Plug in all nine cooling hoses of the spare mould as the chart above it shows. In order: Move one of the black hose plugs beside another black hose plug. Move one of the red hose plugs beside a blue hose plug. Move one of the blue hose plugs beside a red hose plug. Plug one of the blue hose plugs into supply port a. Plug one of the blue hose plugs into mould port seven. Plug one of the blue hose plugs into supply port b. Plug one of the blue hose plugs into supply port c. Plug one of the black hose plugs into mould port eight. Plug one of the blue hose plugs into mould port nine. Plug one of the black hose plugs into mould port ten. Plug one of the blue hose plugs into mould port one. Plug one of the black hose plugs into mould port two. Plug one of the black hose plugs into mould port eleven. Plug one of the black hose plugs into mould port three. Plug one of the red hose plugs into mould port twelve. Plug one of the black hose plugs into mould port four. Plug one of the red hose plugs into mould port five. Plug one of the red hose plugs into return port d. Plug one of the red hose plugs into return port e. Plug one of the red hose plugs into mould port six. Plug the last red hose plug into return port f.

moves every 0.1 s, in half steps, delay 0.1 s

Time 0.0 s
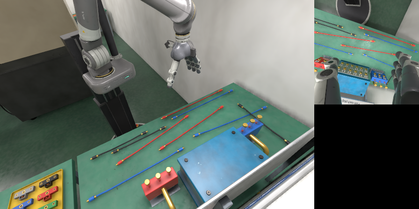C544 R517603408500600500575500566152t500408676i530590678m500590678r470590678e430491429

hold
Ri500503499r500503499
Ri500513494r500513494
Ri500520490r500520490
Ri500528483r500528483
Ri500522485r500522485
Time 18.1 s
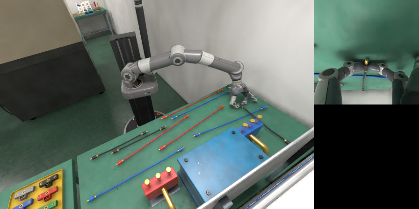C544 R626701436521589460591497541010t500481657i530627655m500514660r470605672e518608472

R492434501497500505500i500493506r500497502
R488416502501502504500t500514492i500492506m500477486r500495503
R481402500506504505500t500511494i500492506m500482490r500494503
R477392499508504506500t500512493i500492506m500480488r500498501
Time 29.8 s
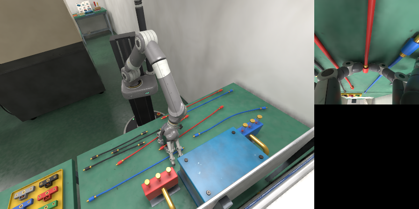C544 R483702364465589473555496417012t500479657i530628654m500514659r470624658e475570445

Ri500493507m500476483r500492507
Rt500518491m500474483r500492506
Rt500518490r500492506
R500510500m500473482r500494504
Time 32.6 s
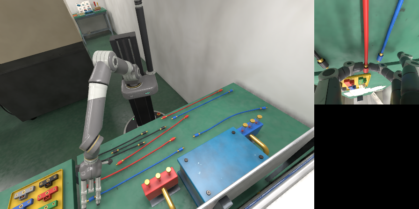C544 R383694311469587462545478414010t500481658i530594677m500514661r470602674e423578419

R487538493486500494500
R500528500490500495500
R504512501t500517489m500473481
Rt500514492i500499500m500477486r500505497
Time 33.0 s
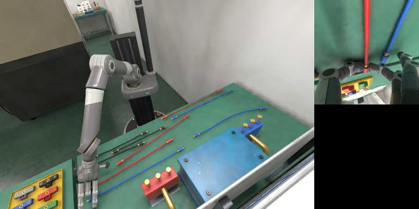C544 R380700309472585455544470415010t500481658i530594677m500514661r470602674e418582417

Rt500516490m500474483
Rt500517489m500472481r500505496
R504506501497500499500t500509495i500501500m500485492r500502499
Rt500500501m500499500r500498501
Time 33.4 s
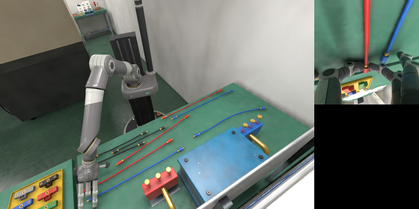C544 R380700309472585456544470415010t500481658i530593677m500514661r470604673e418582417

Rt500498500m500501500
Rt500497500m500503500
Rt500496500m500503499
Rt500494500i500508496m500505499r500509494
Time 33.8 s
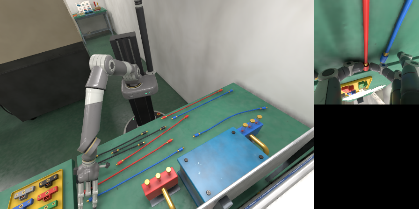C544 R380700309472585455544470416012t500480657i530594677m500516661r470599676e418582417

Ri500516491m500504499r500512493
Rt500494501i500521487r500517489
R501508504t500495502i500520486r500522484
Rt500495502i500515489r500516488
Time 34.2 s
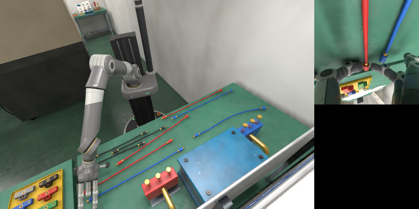C544 R380700309472585455545470416020t500478656i530611667m500521660r470610669e418582417

R501494504t500491503i500509493m500503500
R504470505t500490503i500505496r500505495
R516448512t500495501
R535438525501500502500t500502500r500503497
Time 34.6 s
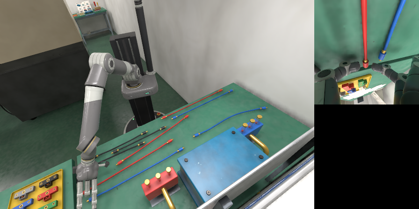C544 R380695310472585455544469416030t500470659i530624658m500523660r470621660e418580418

R552440538503500501500t500504499r500505496
R568442548505500503500t500504499
R576442556507500502500
R586444561507500502500r500501499
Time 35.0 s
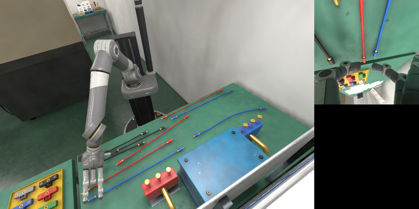C544 R393682319472585456545471415027t500473658i530625657m500524660r470624657e425569428

R588446565508502504500t500501500
R591448563
R597454562507502502500
R598462563508500504500
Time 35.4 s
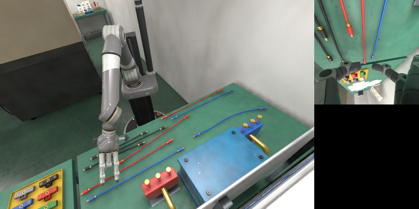C544 R413670333470586459545475414026t500474658i530625657m500524660r470625657e436558443

R602470562508500504500
R605474561508502504500
R609480558509502503500
R610488557509500503500
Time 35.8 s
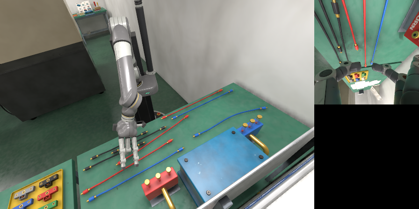C544 R435663347468587463545480413026t500474658i530625657m500524660r470625657e442553455

R610494557508500504500
R612500555508500504500
R612506550508500504500
R614512548507502502500
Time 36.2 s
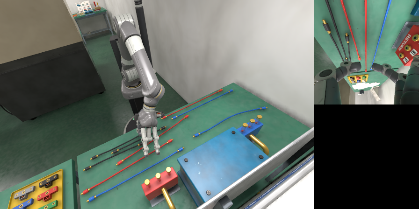C544 R457662358466588467546485413026t500474658i530625657m500524660r470625657e448552460

R613520546507502502500
R612524542508500504500
R612530536
R613536533505500503500
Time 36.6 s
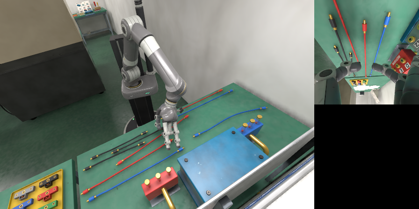C544 R482666368464589471546490412026t500474658i530625657m500524660r470625657e458555458

R611540532507500502500
R612544528507500502500
R608546524505500503500
R608550524504498501500
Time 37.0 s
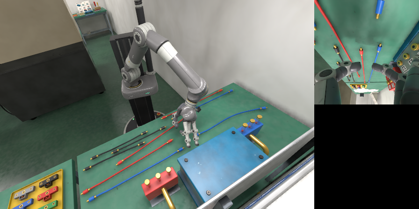C544 R510676376461589476545496411026t500474658i530625657m500524660r470625657e473564453

R603550520504498501500
R593548517504500501500
R576540514
R553526508502498499500i500499500
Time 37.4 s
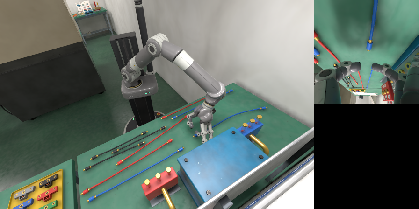C544 R532687381459589479545500411026t500474658i530622659m500524660r470625657e489579449

R532514502i500500499
R515508500500500500500i500503497
R506502500i500502498
R504500499i500502499
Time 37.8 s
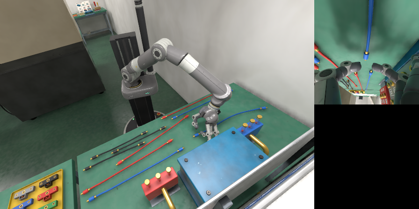C544 R538690382459589479545500411026t500474658i530621660m500524660r470624657e494585448

R502500499i500503497
Ri500505496r500501499
Ri500507494
Ri500508493
Ri500508493
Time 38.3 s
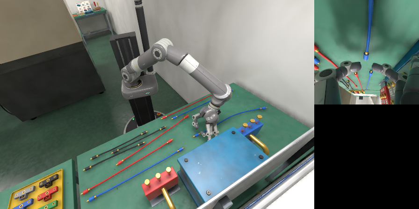C544 R538690382459589479545500411026t500474658i530621660m500524660r470624657e494585448

R502500499499494498500i500506494
R502506499499484498500i500505495
R500512500500476500500i500508492
R501514502500474500500
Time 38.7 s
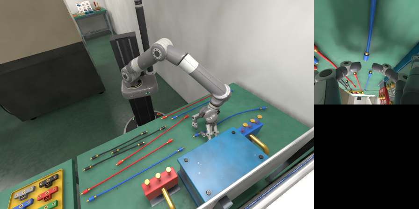C544 R538691382460589479548500412026t500474658i530622659m500524660r470624657e494585448

R506520505502470499500
R511524507504464501500i500506495r500502498
R516532510508462504500i500507494
R521544512511464507500i500505495r500503497
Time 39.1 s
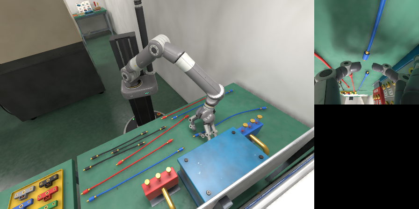C544 R535693380465589469559495419026t500474658i530625657m500524660r470623659e491580449

R528554514513466508500i500505495e509524482
R530558514r500502498
R536560516t500505500i500499501m500495500r500501500
R511510496501500502500t500501500i500497503m500498500r500499501 B500500500
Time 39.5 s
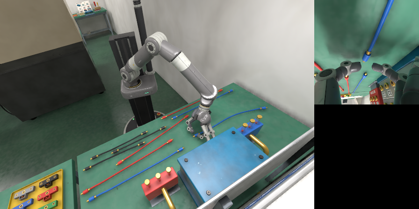C544 R532696379472588462565488425026t500474658i530628654m500524660r470626656e488577450

R515508495501502502500t500499500m500501500r500498502
Ri500502498r500499501
R492500496i500502498
R494502494i500499501
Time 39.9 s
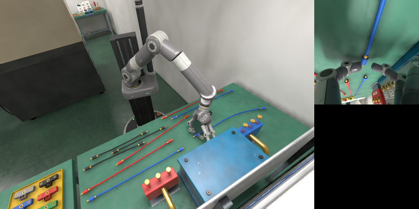C544 R534697379475588459560481422025t500475658i530625657m500523660r470624657e488576452

Ri500499500r500501500
R497504497
R498504501i500502498
Ri500503497r500499500
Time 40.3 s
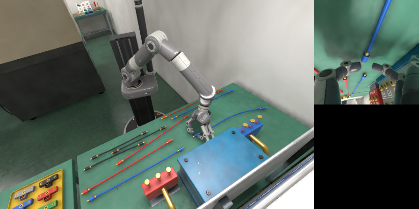C544 R533697378474588459564484425026t500474658i530621660m500524660r470623658e487576451

R499502503i500503497r500499501
R499502504i500505496r500498501
Rt500501500i500504496m500498499r500505496
Rt500507497i500502498m500489495r500502498
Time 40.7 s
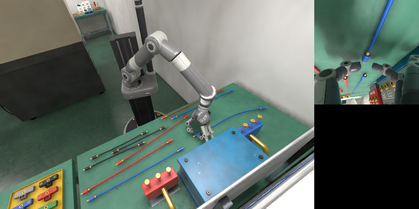C544 R533697379473588461564486425027t500474658i530620661m500524660r470620661e487576451

Rt500513494i500498502m500479489r500495504
Rt500518491i500495504m500474484r500492506
Rt500514494i500493505m500482491
Rt500493505i500506494m500515510r500506495
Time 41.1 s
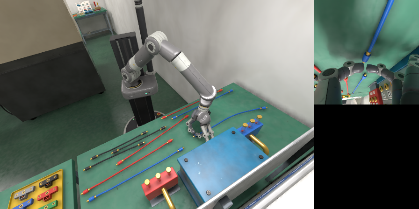C544 R533697379473588462564487425000t500485653i530618663m500505650r470617663e487576450

Ri500509492r500511491
hold
Rr500506495
Rr500507494
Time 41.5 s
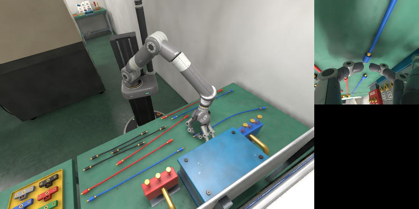C544 R533697379472588462565488425015t500479657i530623658m500518660r470618663e487576450

Rm500501500r500508493
Rr500509492
R500490506500496500500t500496500m500504500r500510491
R496476520500490500500r500510491
R495470529500480500500t500497500r500510491
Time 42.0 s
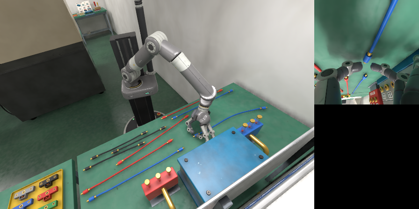C544 R532697380472589463565489425020t500477658i530624657m500521660r470619661e487576451

R495478523501468502500
R497488509501460502500r500499501
R499494503501454502500r500497503
R500498500501452502500r500496504
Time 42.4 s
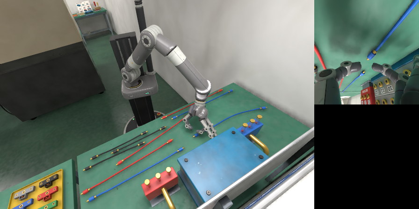C544 R532692384481588457581489442026t500474658i530624657m500524660r470629653e481568455

R499498498503450501500
R500498500503450501500
R500498500501450502500
R500500500501450502500
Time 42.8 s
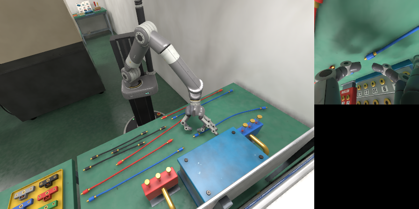C544 R532692384495589454596491472027t500474658i530624657m500524660r470625657e473564456

R499500498501450502500
R499498496501450502500
R501498497501448502500
R499498498501448502500
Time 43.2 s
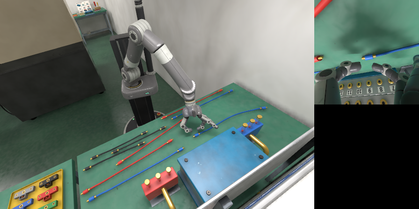C544 R533691384513589456598494516027t500474658i530624657m500524660r470625657e466561454

R499500498501450502500
R501500496500450500500
R499500496500452500500
R499498496501452502500
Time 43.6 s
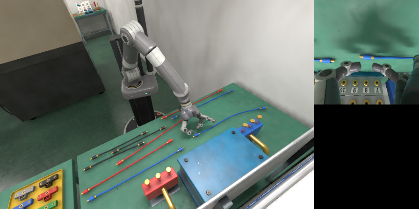C544 R533691383527589463584496554027t500474658i530624657m500524660r470625657e456560448

R499500498499452503500
R501500497498454501500
R501500497500452500500
R501500496500450500500
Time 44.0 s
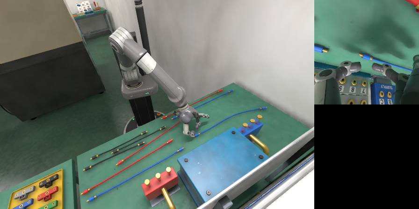C544 R534691383537589474559499581027t500474658i530624657m500524660r470625657e443564436

R500498494500450500500
R501498497500448500500
R501498496497448499500
R500500494497450499500
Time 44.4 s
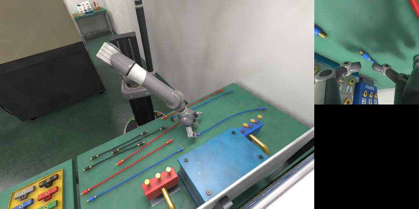C544 R534691383543589487528500596027t500474658i530624657m500524660r470625657e427575422

R501500497497448499500
R503500497499450498500
R503500497500454500500
R501500497498460501500
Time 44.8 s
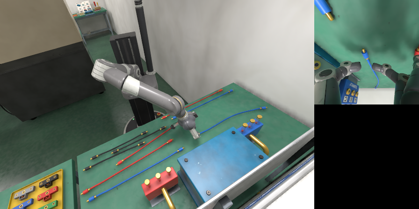C544 R534690383545589505484502599027t500474658i530624657m500524660r470625657e418589412

R502500499497470499500
R499500498500482500500
R502500499500490500500
R503500501
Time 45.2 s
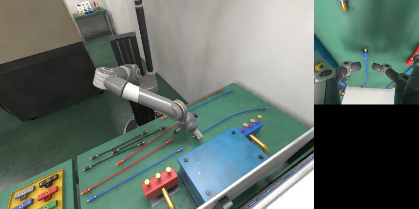C544 R534690382543589514462503592027t500474658i530624657m500524660r470625657e418596407

hold
R500500500500500500500
hold
R500500500
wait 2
R499520498500498500500
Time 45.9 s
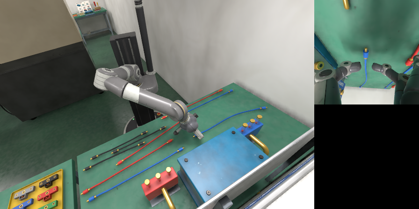C544 R534690382542589516459503591027t500474658i530624657m500524660r470625657e419597407

R499540498500496500500
R501546497
R501540497
R501534497
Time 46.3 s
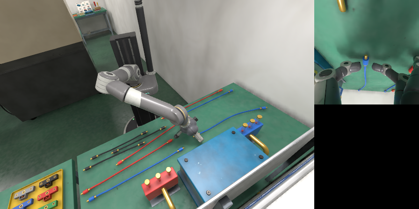C544 R535698382542589517457503590027t500474658i530624657m500524660r470625657e420601405

R501528497i500499501
R500524500497498499500t500504500i500498502m500495500
Rt500505500
Ri500496504m500495500
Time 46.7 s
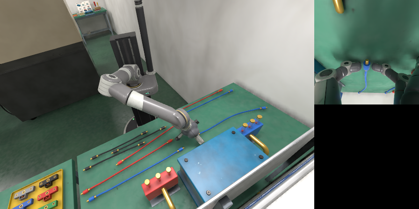C544 R535702381540589520457499590023t500476658i530629653m500522660r470625657e422604403

Rt500504500m500495500
R496512501t500503500m500495500
Rt500503500m500495500
Rt500501499m500495497r500499501
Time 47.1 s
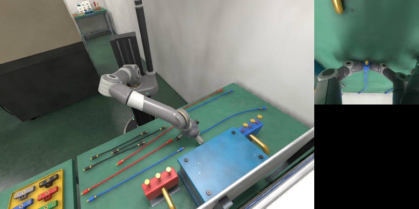C544 R535702381540590520457499590014t500479658i530629652m500517661r470625657e423604403

Rt500508495i500493507m500484490r500494505
Rt500514491m500475483r500493506
Rt500516490m500474482r500492506
Rt500518490i500491508m500473483r500492506
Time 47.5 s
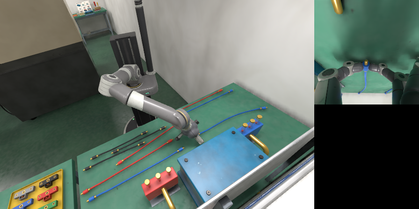C544 R535702381540590520457498590011t500480657i530629653m500514659r470619662e423604403

Ri500490509r500492506
Ri500491508r500492505
Ri500493507m500472482r500492505
Rr500492505
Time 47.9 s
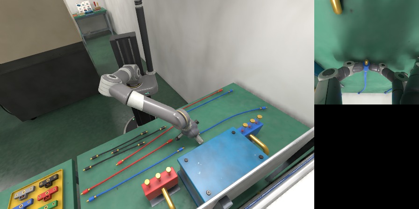C544 R535702382539590521457498590010t500481657i530628654m500515660r470609669e423604403

R497508499492500494500r500492505
R497492499499500498500i500492507r500492505
R497474499507500502500i500492508r500494503
R493458498514500504500i500493506
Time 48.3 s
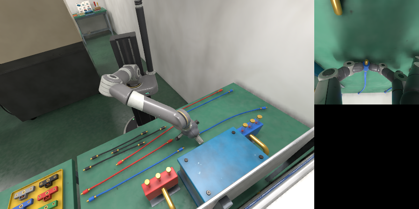C544 R535700381538590523457495590010t500481657i530623659m500514660r470600674e423604403

R479454500519502507500t500514492i500492506m500477485r500497501
R445468505514508504500t500511494i500492506m500481489r500495502
R411486509506514500500t500512493i500492506m500480488
R388494512502516499500t500514492i500492505m500477486r500497501
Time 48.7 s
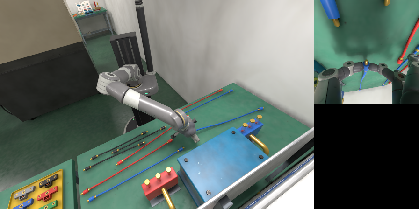C544 R526693382536588531462483591010t500481657i530614666m500514660r470595676e421602405

R387500513503516501500t500516490i500492505m500475483
R405512511507514502500t500517489i500492505m500472481r500501500
R429524508511510503500i500492505
R461534504514504504500t500516490i500492504m500474483
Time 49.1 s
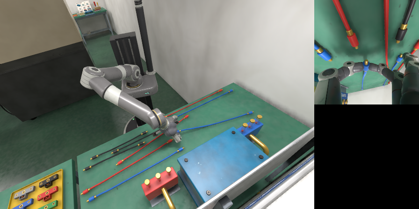C544 R505693385539587529472481594010t500481657i530605671m500514660r470593677e400596412

R488536502514500504500t500514491m500477485r500499500
R500522500509500503500t500512493i500496502m500479488
Rt500509495i500495502m500484491r500497501
Rt500508496m500487493r500499500
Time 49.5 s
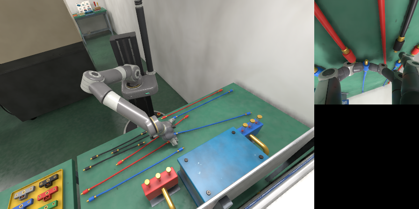C544 R500700385538585536475472593010t500481657i530597675m500514660r470593677e398601410

Ri500497501
Rr500501499
hold
hold
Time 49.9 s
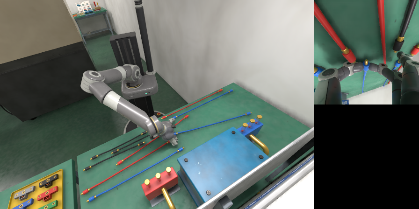C544 R500700385538586536475472593011t500481658i530593677m500514660r470592677e398601410

hold
hold
Rt500506496i500501500m500489494r500501500
Rt500502499m500496498
Rt500499500i500499500m500501500r500499500
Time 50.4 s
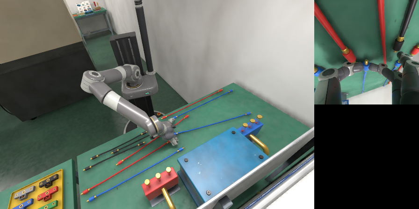C544 R500700385538586536475472593011t500481658i530594677m500515660r470593676e398601410

Rt500498500i500499500m500502500r500499500
Rt500497500m500503500
Rt500497500
Rt500497500i500504498m500503500r500504498
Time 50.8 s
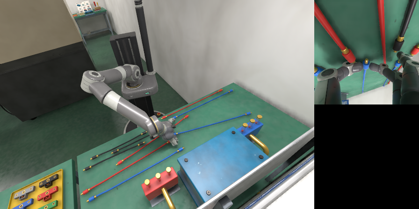C544 R500700385538586536475472593015t500479658i530593677m500517661r470593676e398601410

hold
R500498500t500496500i500505498m500504500r500505498
R502478499t500496500i500514492m500504499r500513494
R507456502i500517490r500520489
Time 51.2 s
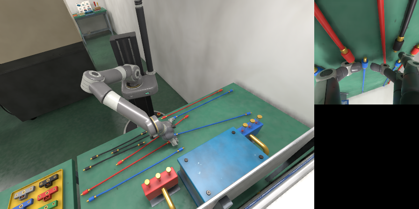C544 R500700385538586536475472593020t500476658i530596675m500520661r470596675e398600410

R532456509497500499500t500500501i500516490m500502500r500517490
R562466516496500499500t500501500i500513491r500515490
R587480523494500500500t500501500i500510492r500510492
R601492527493500498500i500509493r500507494
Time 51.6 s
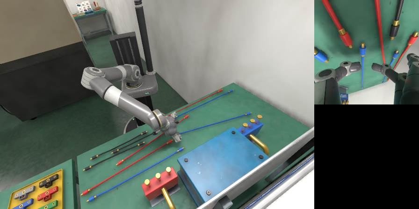C544 R507691387538586534475474593026t500474658i530615664m500523660r470617663e402596411

R607498527493498498500r500504496
R612500528491498497500
R615502531491500497500
R615500531491500497500
